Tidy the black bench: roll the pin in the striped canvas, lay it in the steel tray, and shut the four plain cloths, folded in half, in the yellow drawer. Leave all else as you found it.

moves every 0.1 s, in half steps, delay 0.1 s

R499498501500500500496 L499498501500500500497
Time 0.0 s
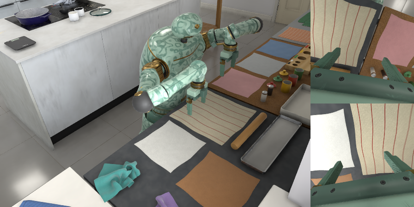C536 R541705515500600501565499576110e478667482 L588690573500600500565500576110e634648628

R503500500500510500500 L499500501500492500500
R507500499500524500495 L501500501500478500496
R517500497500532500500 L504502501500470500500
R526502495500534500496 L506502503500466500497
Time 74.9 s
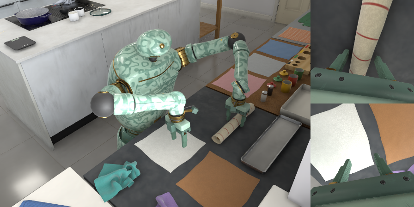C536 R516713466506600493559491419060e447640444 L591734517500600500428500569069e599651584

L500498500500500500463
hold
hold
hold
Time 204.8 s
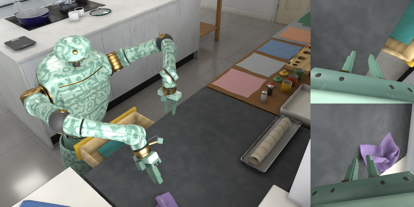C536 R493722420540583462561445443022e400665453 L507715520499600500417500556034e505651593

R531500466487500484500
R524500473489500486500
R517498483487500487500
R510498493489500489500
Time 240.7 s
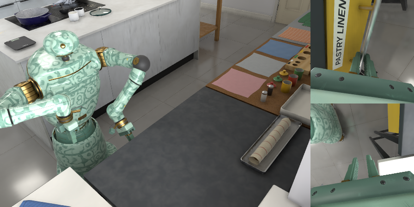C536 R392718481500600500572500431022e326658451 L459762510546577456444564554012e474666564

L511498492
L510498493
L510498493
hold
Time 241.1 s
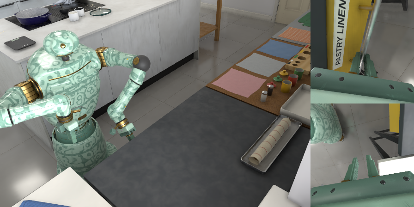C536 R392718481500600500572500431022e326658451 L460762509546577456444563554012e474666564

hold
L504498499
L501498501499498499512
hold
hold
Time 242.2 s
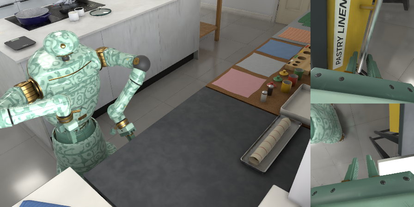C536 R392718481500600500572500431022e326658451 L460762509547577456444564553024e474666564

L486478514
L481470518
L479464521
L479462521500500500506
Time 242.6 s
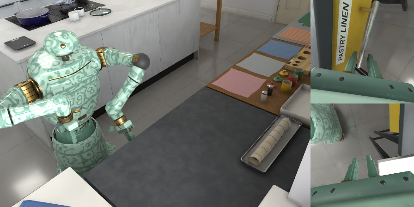C536 R392718481500600500572500431022e326658451 L458757511546577456444564553027e473663564

L477460522504500504500
L473454524510500510507
L470446527513500513500e504450530
L470442529514500514507e504446535
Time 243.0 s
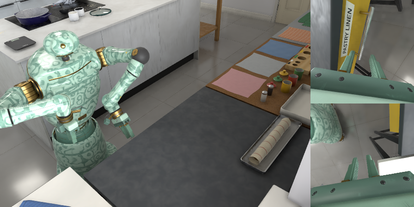C536 R392718481500600500572500431022e326658451 L453749516544580458442560555040e473655568

L471438528514500514500e502450537
L470438527514500514506
L471442525514500514500
L476452524513498513507
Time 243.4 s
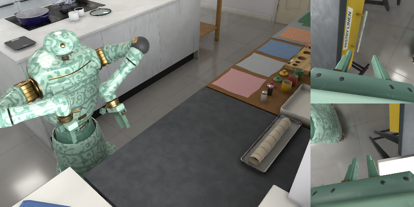C536 R392718481500600500572500431022e326657451 L446736522535588467437548560053e474644575

L483464517513498513500
L486476511511500514500
L491486506507500510500
L497496503
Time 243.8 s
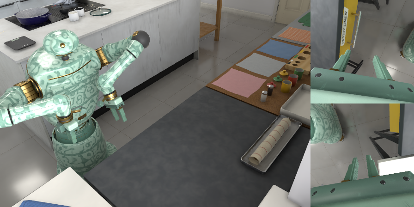C536 R392718481500600500572500431022e326657451 L442728526526593475432536564060e475640581

hold
hold
hold
hold
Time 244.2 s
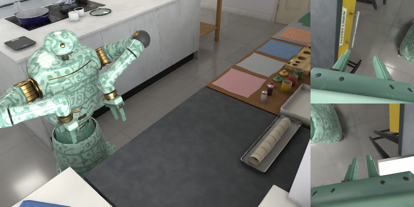C536 R392718481500600500572500431022e326657451 L442727526525594476431534564060e475640582

hold
hold
hold
hold
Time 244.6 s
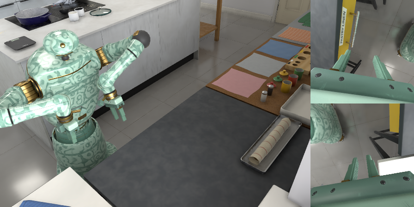C536 R392718481500600500572500431022e326657451 L442727526525594476431534564060e475640582

done
